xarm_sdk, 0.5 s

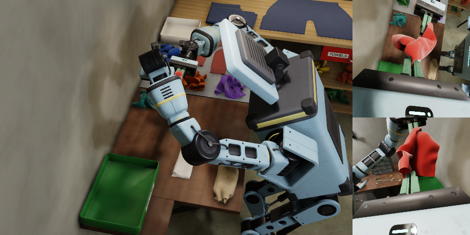R 498 0 363, 7 100 -1, 100 -7 7, 2. L 534 121 433, 0 -58 -82, -100 1 0, 4. Base. Camera 260 1348 1387, 13 -74 -67, -98 -20 3
right.set_servo_cartesian([498.0, 0.4, 362.6, 95.0, -86.1, 171.0])
right.set_gripper_position(15)
left.set_servo_cartesian([534.1, 120.9, 433.5, -179.9, -35.2, -90.4])
left.set_gripper_position(31)
base.move(0.0, 0.0, 0.0)

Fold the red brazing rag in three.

right.set_servo_cartesian([499.4, -4.6, 386.4, 162.2, -69.1, 102.2])
right.set_gripper_position(0)
left.set_servo_cartesian([532.6, 143.6, 401.8, -180.1, -47.2, -90.4])
left.set_gripper_position(147)
